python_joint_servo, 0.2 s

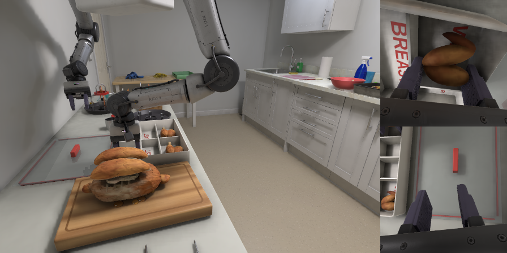R joints -53 40 -18 126 35 -22 144, 112 -202 167, 41 56 -72, 81 -59 0, 40. L joints -7 26 -63 105 5 -79 108, 145 90 47, 0 0 -100, 68 -73 0, 57. Torso joints 766. Base. Camera 599 613 393, -80 -47 -36, -51 86 -1
right.servo_j([-0.933, 0.701, -0.305, 2.194, 0.603, -0.391, 2.521])
right.gripper.move(0.040)
left.servo_j([-0.128, 0.448, -1.100, 1.829, 0.079, -1.374, 1.882])
left.gripper.move(0.057)
torso.move(0.766)
base.move(0.000, 0.000, 0.000)

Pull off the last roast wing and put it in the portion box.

right.servo_j([-0.932, 0.701, -0.306, 2.193, 0.603, -0.391, 2.521])
left.servo_j([-0.119, 0.442, -1.115, 1.792, 0.078, -1.345, 1.900])
left.gripper.move(0.054)
